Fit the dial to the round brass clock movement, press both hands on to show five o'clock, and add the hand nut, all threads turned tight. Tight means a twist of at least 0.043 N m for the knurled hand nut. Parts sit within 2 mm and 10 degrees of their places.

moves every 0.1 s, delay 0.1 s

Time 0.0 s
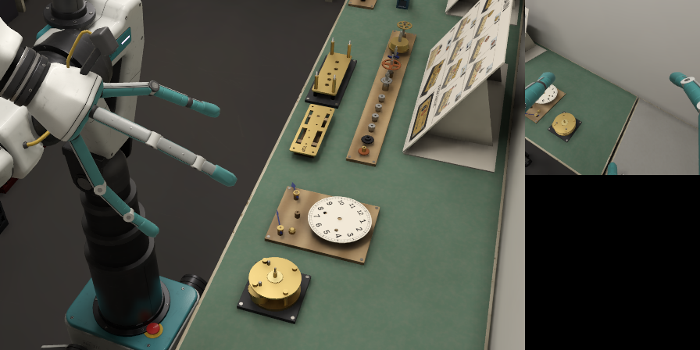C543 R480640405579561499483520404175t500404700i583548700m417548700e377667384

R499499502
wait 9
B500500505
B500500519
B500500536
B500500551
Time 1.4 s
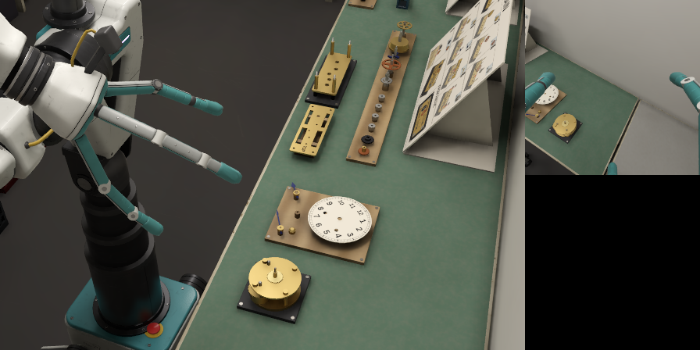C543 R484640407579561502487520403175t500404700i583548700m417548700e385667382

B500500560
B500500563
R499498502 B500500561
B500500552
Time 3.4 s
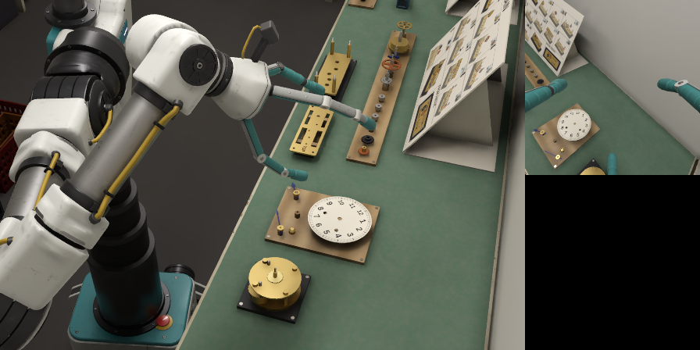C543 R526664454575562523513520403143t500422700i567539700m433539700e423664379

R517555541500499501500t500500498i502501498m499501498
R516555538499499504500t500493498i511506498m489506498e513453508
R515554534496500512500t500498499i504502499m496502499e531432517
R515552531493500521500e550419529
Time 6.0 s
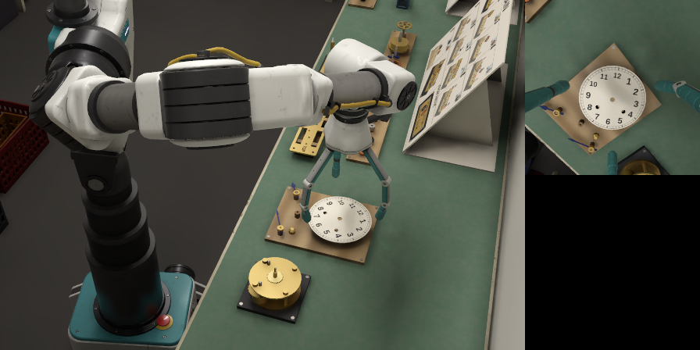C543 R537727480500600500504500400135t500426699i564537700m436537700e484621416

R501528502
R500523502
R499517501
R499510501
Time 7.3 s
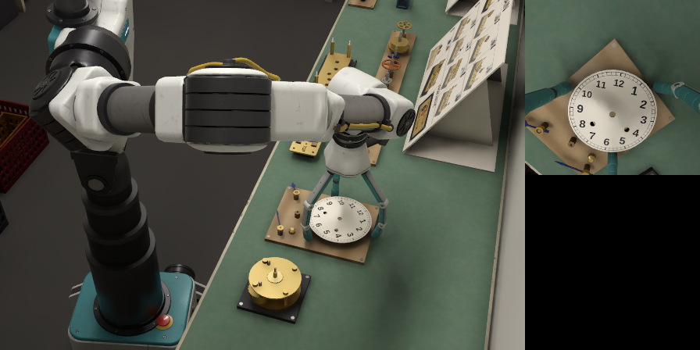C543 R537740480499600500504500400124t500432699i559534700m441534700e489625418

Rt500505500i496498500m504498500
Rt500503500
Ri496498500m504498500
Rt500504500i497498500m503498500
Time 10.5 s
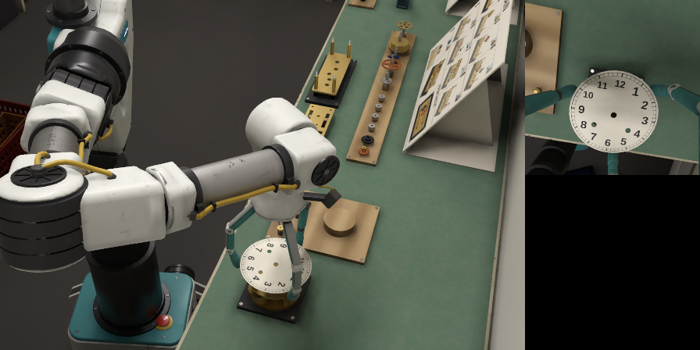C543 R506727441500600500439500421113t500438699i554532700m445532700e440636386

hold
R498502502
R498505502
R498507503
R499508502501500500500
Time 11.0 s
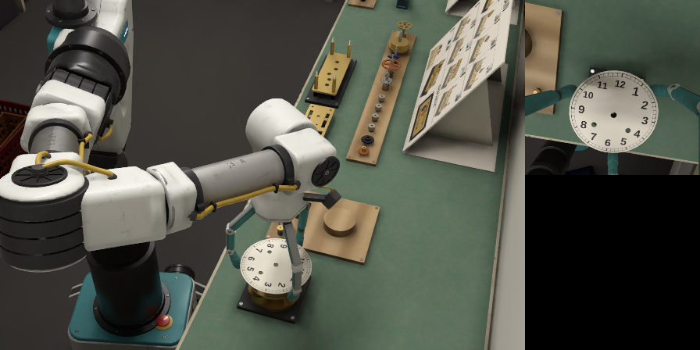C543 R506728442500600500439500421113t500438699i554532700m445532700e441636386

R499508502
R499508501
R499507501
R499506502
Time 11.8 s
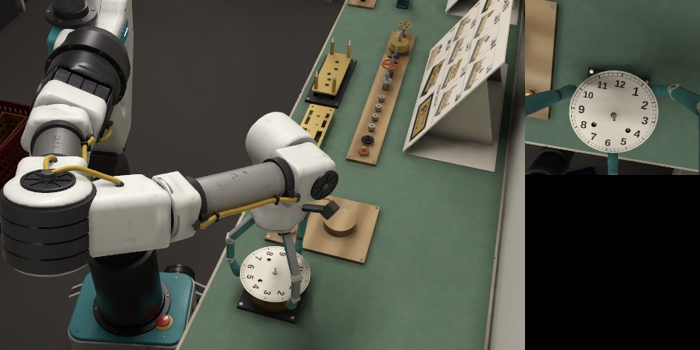C543 R506733442500600501439500421113t500438699i554532700m445532700e442638385

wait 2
Rt500501500
Rt500501500
Rt500499500i501500500m499500500
Rt500498500i501501500m499501500
Rt500497500i502501500m498501500
Rt500497500i503502500m497502500
Rt500493500i506503500m494503500
Rm496502500
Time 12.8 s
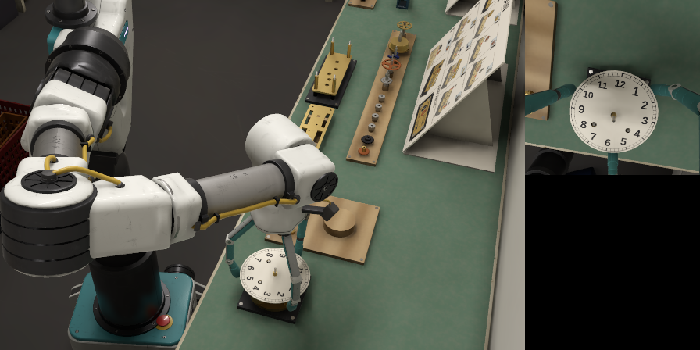C543 R506734442500600501439501421119t500435699i557534700m443534700e442638385

Ri503501500
hold
R500497501
R500491501
R500482501
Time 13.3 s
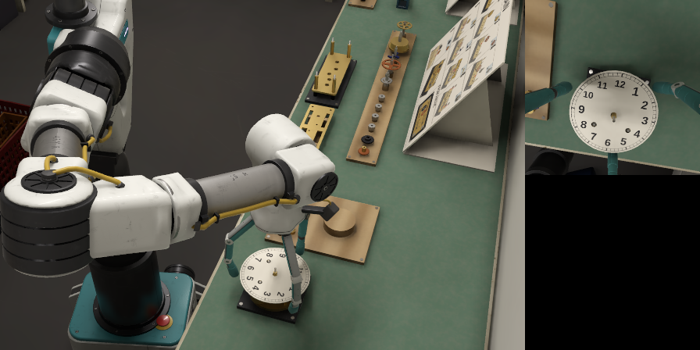C543 R506734442500600501439501421128t500429699i561535700m440535700e442638385

R499472502499500500500
R499467502
R499474502
R499485501
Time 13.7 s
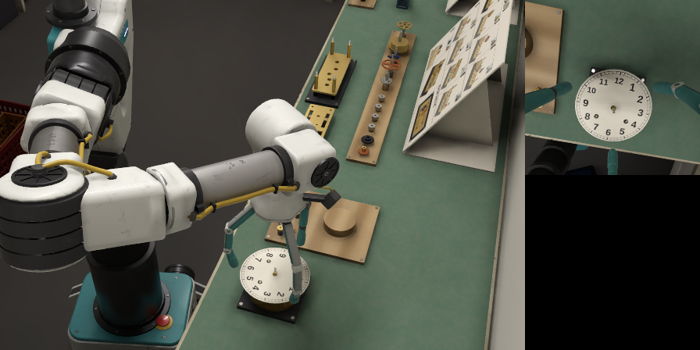C543 R506726442500600500439500421128t500429699i561535700m440535700e440635386

hold
hold
hold
R503500519499507499500t500504500i498499500m502498500
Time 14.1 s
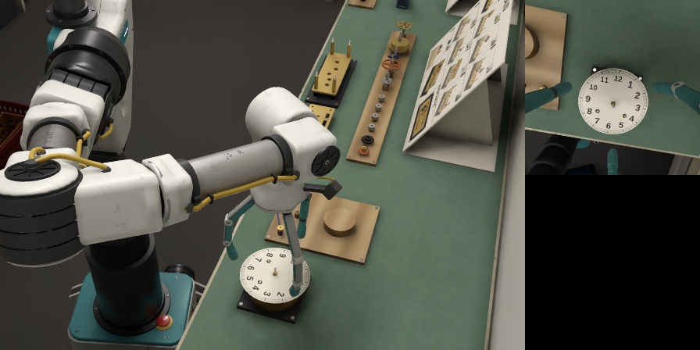C543 R506723442500600500439500421128t500429699i561535700m440535700e439635386

R506501536499514499500t500509500i493496500m507496500
R509502550500519500500t500513500i490494500m510494500e539465526
R510502554500521500500t500513500i490494500m510494500e542469529
R509502553501521500500t500513500i490494500m510494500e541472532
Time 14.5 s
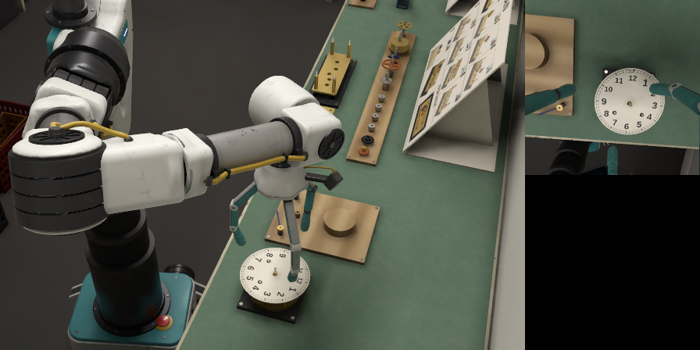C543 R509723453500600499427499432108t500440699i553531700m447531700e452622395

R509502553501521499500t500513500i490494500m510494500e540474535
R509502552501521499500t500512497i490494500m510494500e539480534
R508502552501521499500t500512486i490494495m510494494e540492530
R508503552501521500500t500512476i490494485m510494484e541502526
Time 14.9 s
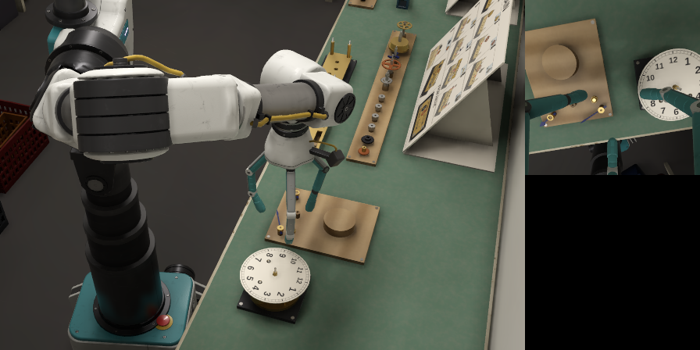C543 R512724472500600499412500453078t500457697i541523699m460523699e468613409

R508504550501520500500t500512473i490494476m510494475e541510523
R507507544501517500500t500511482i490494474m510494475e537514520
R506510536501513499500t500511492i491495483m509495484e532518515
R504512526501508499500t500509498i491495492m509495493e525519509
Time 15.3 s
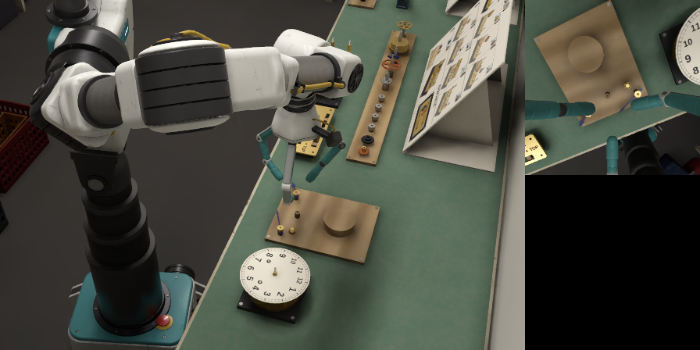C543 R515726487500600499404499472048t500471669i527516676m473515675e479615416

R502512518500505499500t500505500i492496498m507496498e520521503
R501511512t500505500i495497499m505497499e515520499
R500510508i495497499m505498499e511518497
R500508505t500507497i493496496m507496496
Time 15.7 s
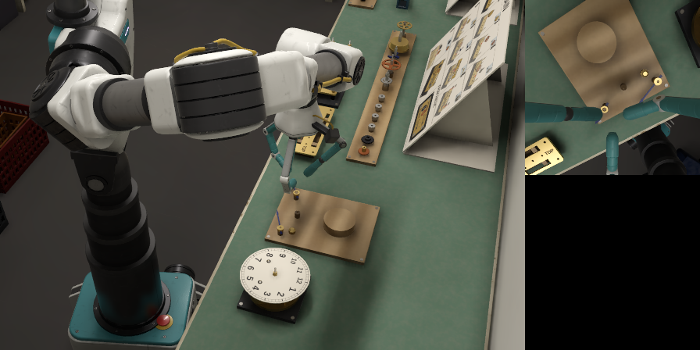C543 R517731495500600499402500480026t500481668i517510668m483510668e488623419

R500507504t500501500i498499500m502499500
R500506504
R499506504
R499506504
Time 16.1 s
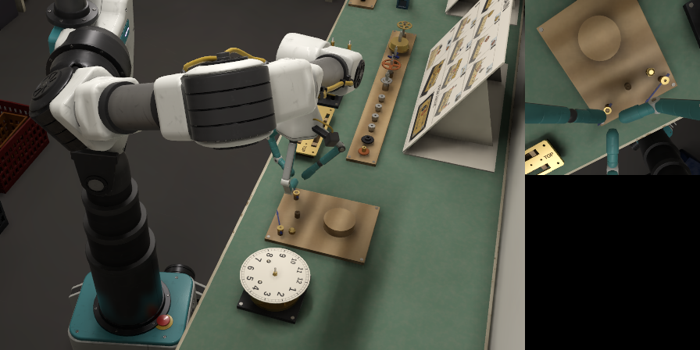C543 R517734496501600499402500480019t500484667i514508667m486508667e490624420

R499506504
R500506504
R500506504
R500506504
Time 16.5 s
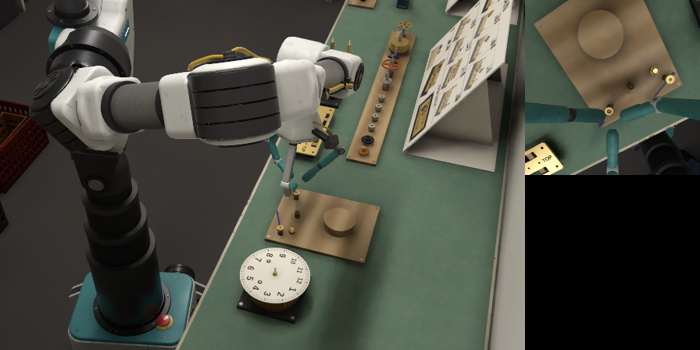C543 R517736497501600499402500480021t500483667i515508667m486508667e492625422

R500506504
R500505504
R500505504e504508498
Re502507496
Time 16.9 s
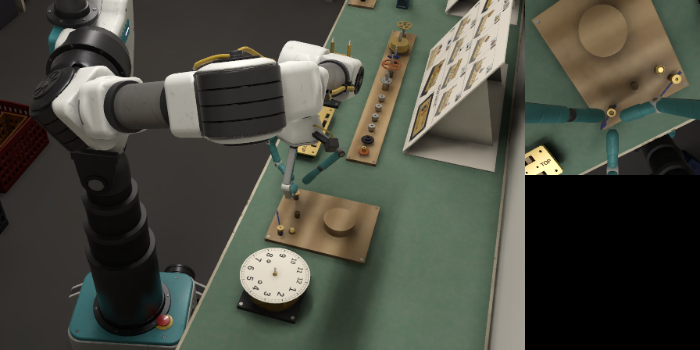C543 R517739498500600499402500480021t500483667i515508667m486508667e493625423

R499501502
hold
hold
hold
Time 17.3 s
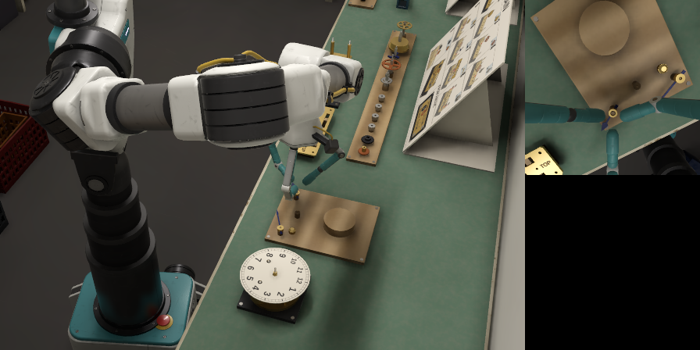C543 R517740498501600499402500480021t500483667i515508667m486508667e494627423

R499504501
R499508500501499500500
R500511500
R500510500e503512496
R499509501e504512497
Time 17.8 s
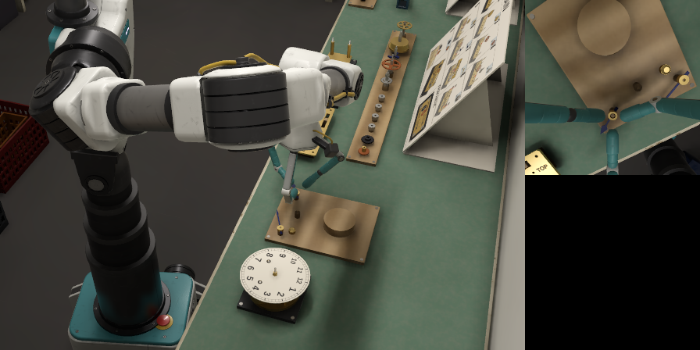C543 R518742498500600500402500479021t500483667i515508667m485508667e495628423

R499508502e504511498
hold
hold
hold
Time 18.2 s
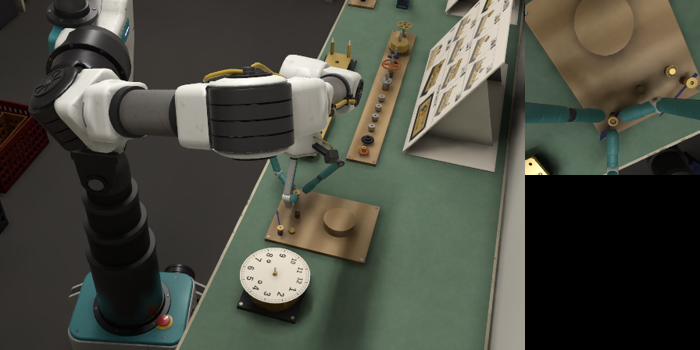C543 R518745498500600500402500479021t500483667i515508667m486508667e496631423

hold
hold
hold
R498500501
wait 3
Rt500503500i498499500m502499500
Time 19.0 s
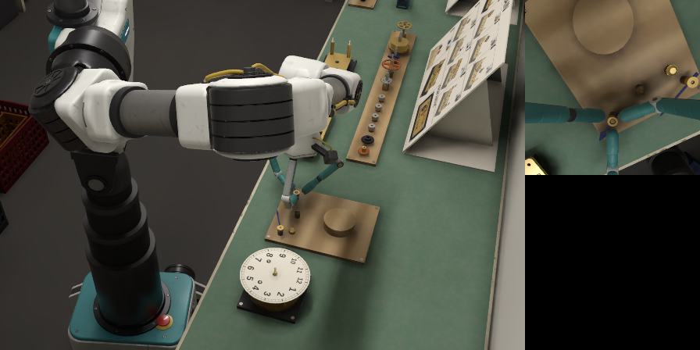C543 R517746498500600500402501479021t500483667i515508667m485508667e496631423

Rt500505500i496498500m504498500
Rt500505500
Rt500505500i496498500m504497500
Rt500505500i496497500m504497500
Rt500505500i496497500m504497500
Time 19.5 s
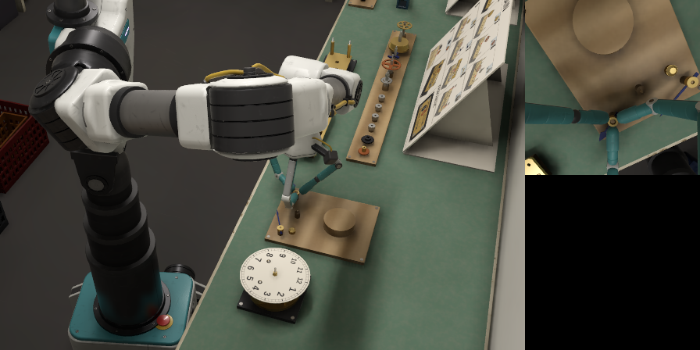C543 R517746498500600500402501479011t500489667i511506667m489506667e496631423

Rt500501500i499500500m501500500
Rt500502497i497498497m503498497
R499499500t500503497i496498497m504498497
R499496501t500504498
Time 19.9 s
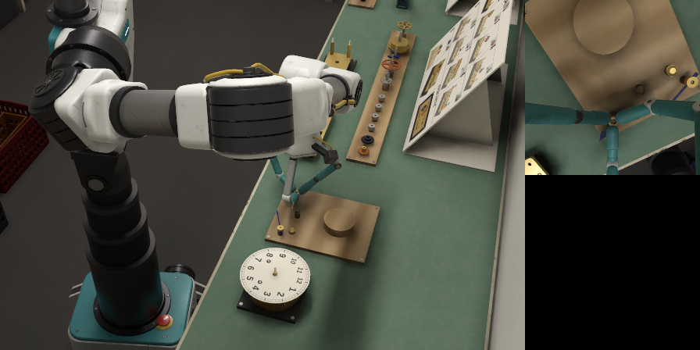C543 R517745498500600500402501479008t500491668i509506668m491505668e496631423

R499491500499499500500i496498498m505498498
R498483495499495500500m504498498
R497474488500489500500
R494466475500479500500e469498464
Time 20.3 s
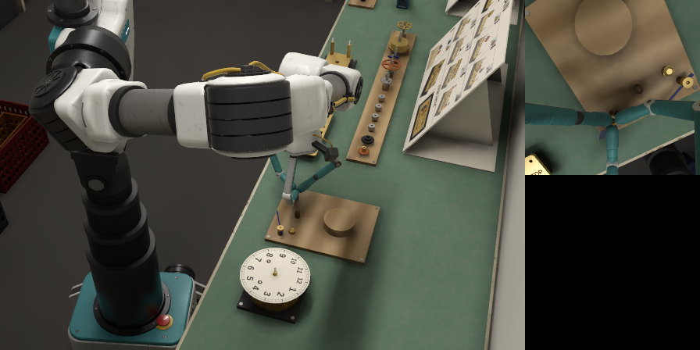C543 R517743498500600500403500477006t500493667i509505667m491505667e495630422

R491463462500470500500e459503455
R489467452500462500500e452511449
R488476446499456501500e449517448
R487486442499453501500e447526450
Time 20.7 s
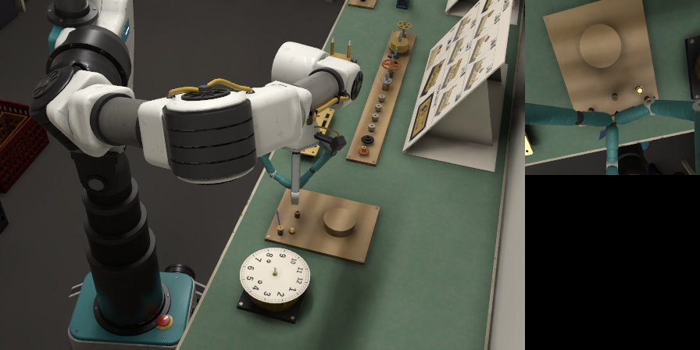C543 R515730483501600501418501442006t500493667i509505667m491505667e477631403

R487494440499451500500e444532453
R487498440499451500500e443534458
R487500442499452500500e444536464
R488503448499457500500t500503498i496498499e450534473
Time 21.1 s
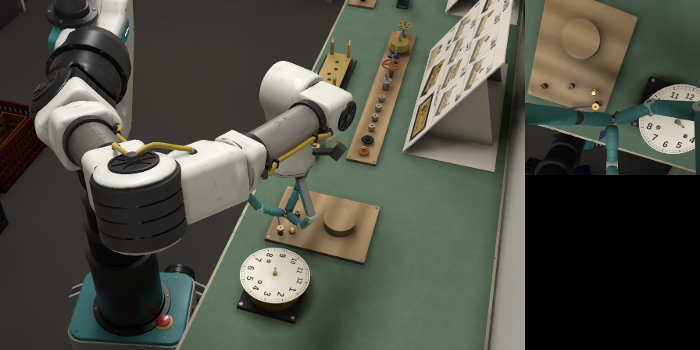C543 R511728464501600501457501409006t500493667i509505667m491505667e462640391

R490505455499462500500e456532479
R492507462499467500500e464529485
R493508469499472500500e470526489
R495506480499482500500
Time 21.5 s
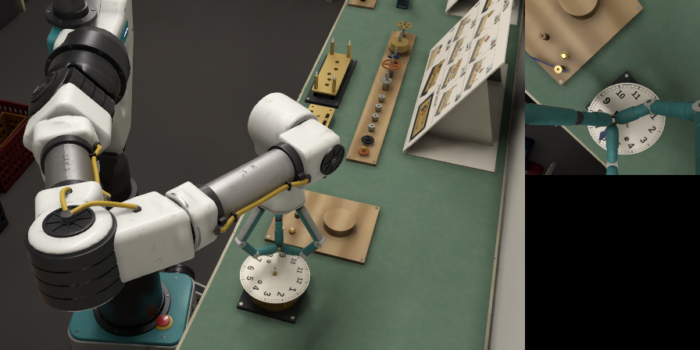C543 R507730447500600501505501400006t500493667i509505668m491505667e446651383

R497502491
hold
hold
R499499501499500500500
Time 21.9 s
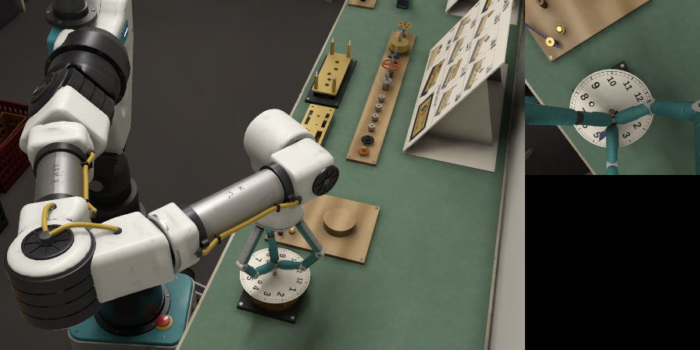C543 R506732441500600500520500402006t500493667i509505668m491505667e441655381

R499499501t500504497i495497497m505497498
R499501501t500507495i492495495m508495496
R500502501500501500500t500509494i489493493m511494494
R500504501
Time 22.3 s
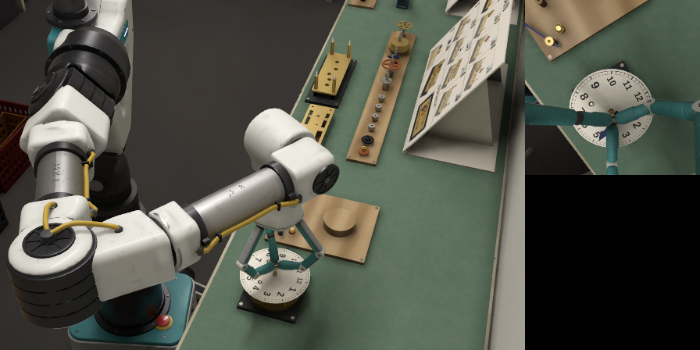C543 R506732441500600500520500402006t500493666i509505667m491505667e441654381

R499505501500501500500
R499505501
R499505501
R499505501
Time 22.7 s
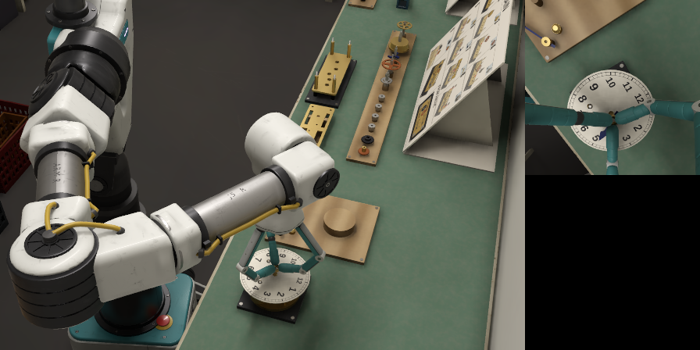C543 R506734441500600500519500402005t500493666i509505667m491505667e442655381

R499505501
R499505501
R499504501
R499504501
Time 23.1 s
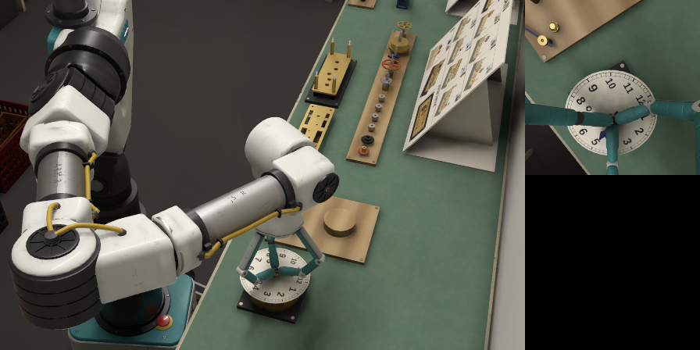C543 R506736441500600500519500402006t500493666i509505667m491505667e442655381

R499499501
hold
hold
hold
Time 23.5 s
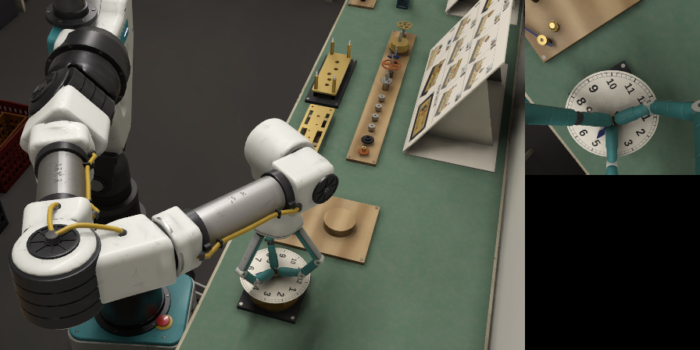C543 R506736441500600500519500402005t500493666i509505667m491505668e442655381

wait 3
R500499500
R500501500
R500502500
R500503500
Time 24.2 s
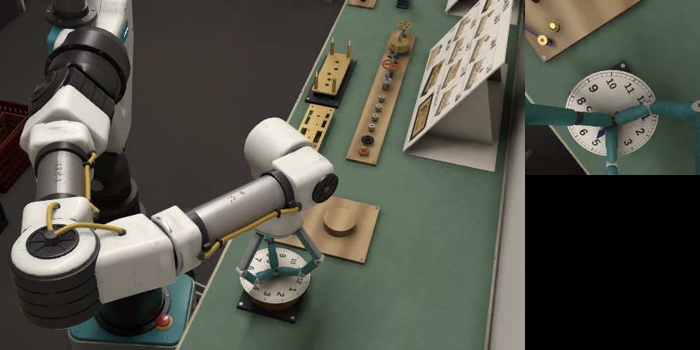C543 R506736441500600500519500402005t500493666i509505667m491504668e442655381

hold
hold
R500501500500499500500
R500501500500493500500
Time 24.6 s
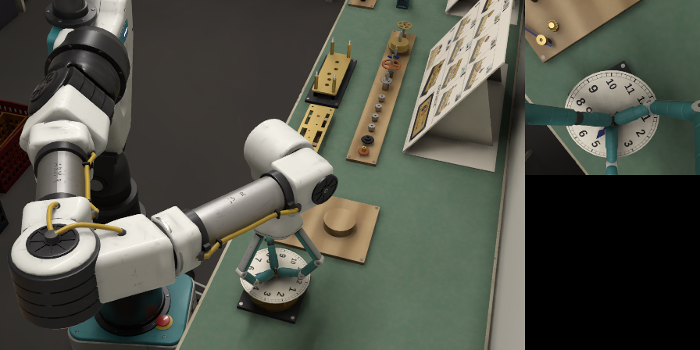C543 R506737441500600500519499402006t500493666i509505667m491504667e442655381

R500501500500488500500
R500501500500489500500
hold
hold
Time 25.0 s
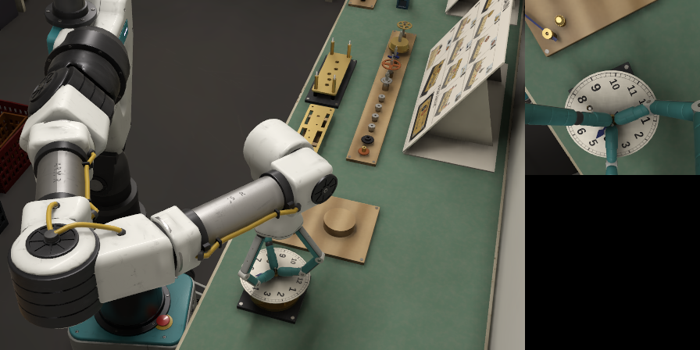C543 R506737441501600499529499404006t500493666i508505667m491504667e442655381

hold
hold
R500504500500498501500
R500506500500497501500
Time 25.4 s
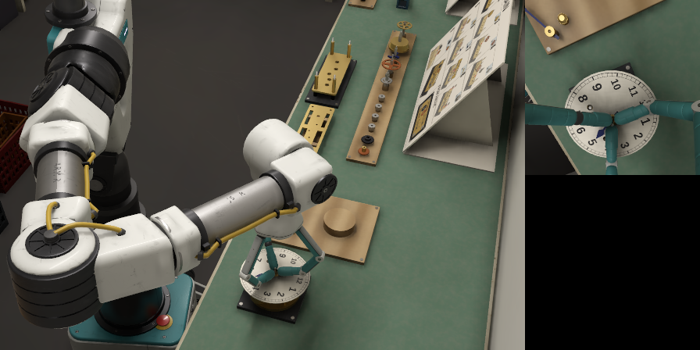C543 R506737441501600499531499405006t500493666i508505667m491504667e442655381

R500509500
R500511500
R500512500500499500500t500508496m512494493
R500512500
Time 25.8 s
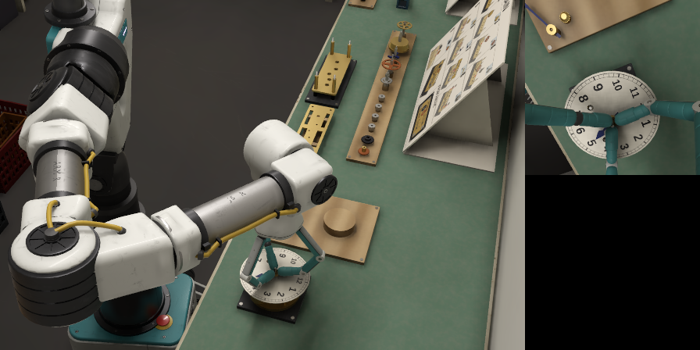C543 R506737442501600499534499406006t500493664i508505666m490505666e442655381

R500512500
R500512499
hold
R500512499
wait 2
R501503500
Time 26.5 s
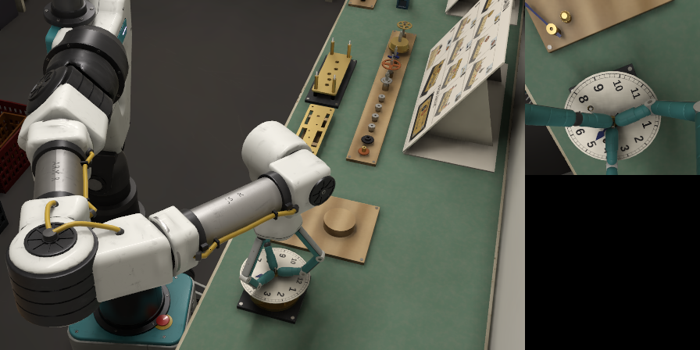C543 R506738442501600500534499406006t500493663i508506665m490505665e442655381

R501506499
R500505500
R500503500
R500501500
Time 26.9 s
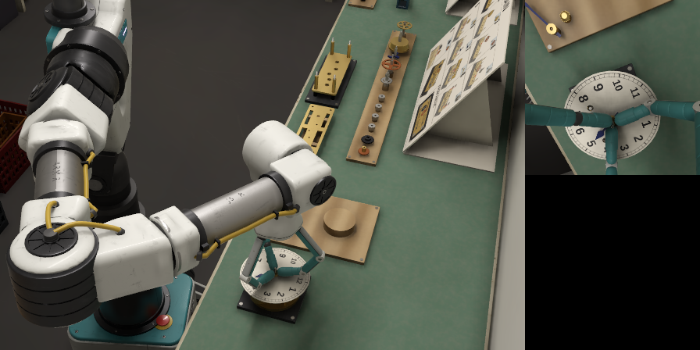C543 R506737442501600499534499406006t500493664i508505665m490504665e442655381

R500499500
R500499500
hold
hold
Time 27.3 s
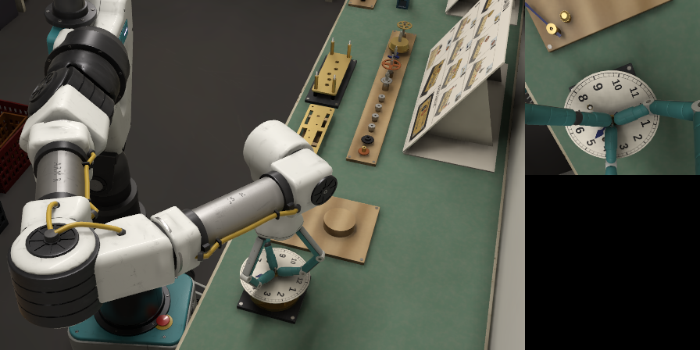C543 R506737441501600499534499406006t500492665i508504666m490504667e442655381

R499499501
hold
hold
hold
R499499501
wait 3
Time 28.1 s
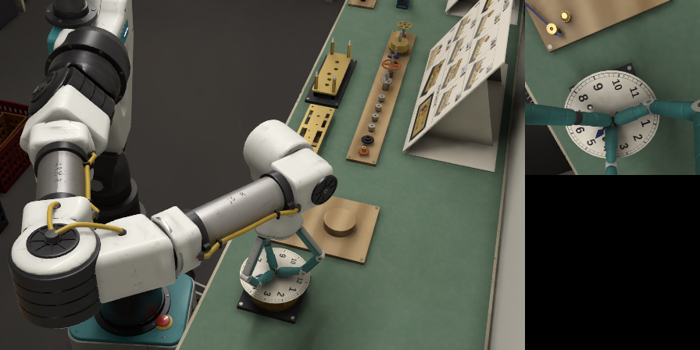C543 R506737441500600499534499406006t500492665i509505667m490504667e442655381

Rt500507497i492496495m509496495
Rt500502499i498499499m503499499
Rt500499500i501500500m499500500
Rt500498500i501501500m499501500
Rt500497500i502501500m498501500
Rt500497500i503502500m497502500
Rt500495500i505503500m496503500
Rt500495501
Rt500496502
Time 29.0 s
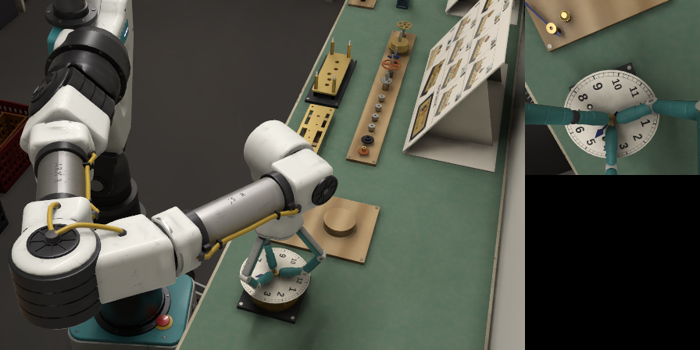C543 R506737441500600499534499406013t500488665i512507667m487506667e442655381

Rt500497502
R499497502m500501501
R500491505500499500500m500501500
R501485512500497500500
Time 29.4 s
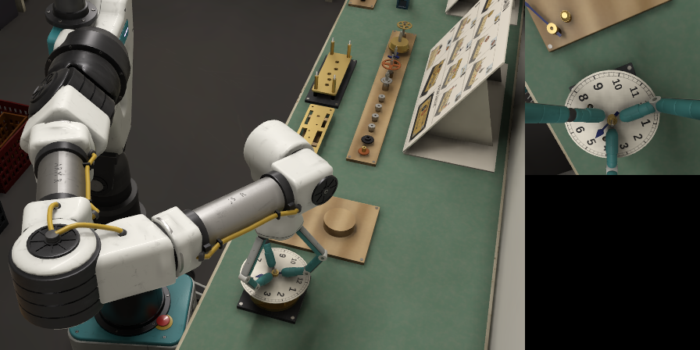C543 R506736442500600500535500406020t500483668i514508667m486508668e442655381

R503485529500493500500i500500501
R504489545500490500500
R505494556500487501500e548472521
R505498558501486501500
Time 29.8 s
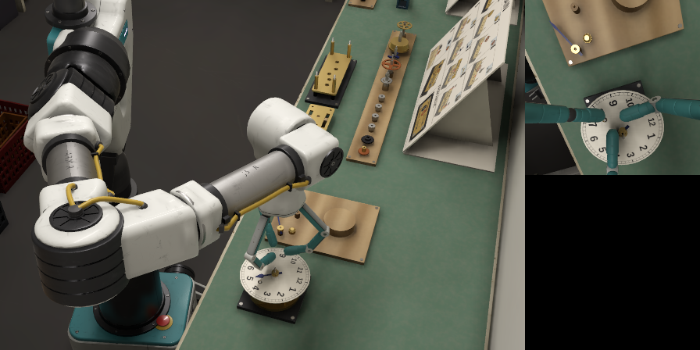C543 R508732454500600499544499410021t500483668i514508668m486508667e454645386

R504505553501488500500
R503512545501490500500e538482523
R501518535501492500500e531484522
R501520525501494500500
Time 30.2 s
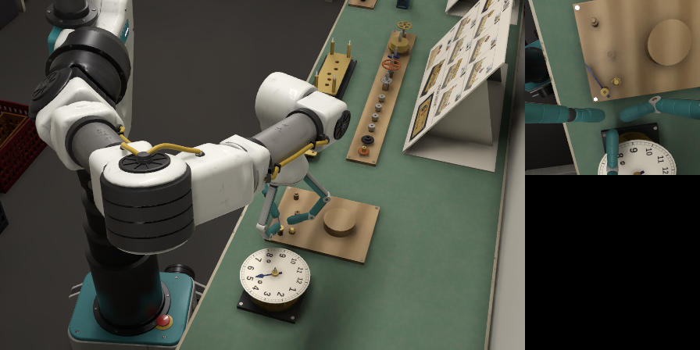C543 R509735470499600500555500417021t500483668i514508668m486508667e467639394

R500514515
hold
hold
hold
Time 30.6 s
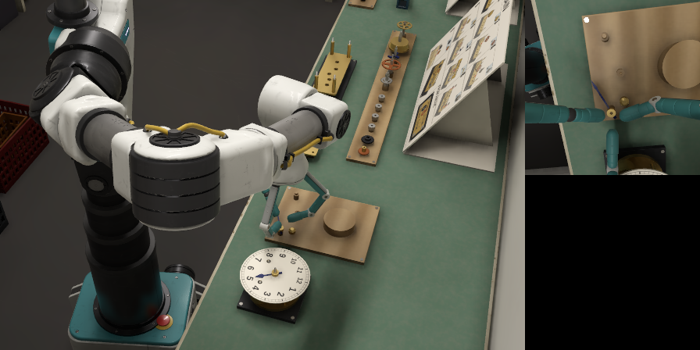C543 R509740474499600500558501419021t500483668i514508668m486508667e474636399

hold
R499503501500499500500
R499507502
R499510502500499499500
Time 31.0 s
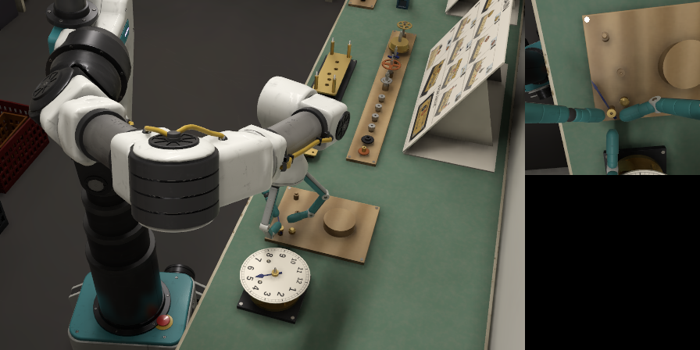C543 R509741474499600501559501419021t500483668i514508668m486508667e475637399

R499511502e503498504
R498509501e502495505
R499507501e501493504
R499504501e500499501
